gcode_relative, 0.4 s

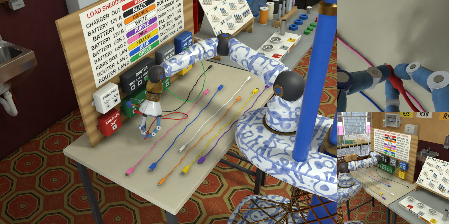R 509 308 49, -3 45 -89, 8 -89 -45, 7, tips 0 -12 144, 10 5 146, -10 5 145. Base. Camera -273 1089 975, 52 -61 -60, -80 -60 -8

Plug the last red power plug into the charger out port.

G91 G1 X10.2 Y10.4 Z8.9 A7.7 B0.5 C-23.5 S0.0
M100 (index) -1.0 0.6 -0.7
